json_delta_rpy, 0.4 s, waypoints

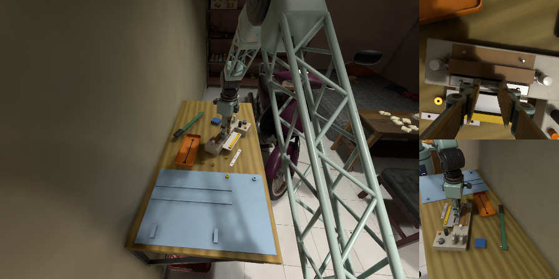R 862 185 90, 0 0 -100, 91 -42 0, 35. Camera 63 217 760, 73 6 -68, 9 -100 0

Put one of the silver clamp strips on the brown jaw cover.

{"arm": {"position": {"x": -0.3, "y": -0.1, "z": -3.1}, "rotation": {"roll": -0.1, "pitch": 0.1, "yaw": -0.4}, "grip": 0.26}}
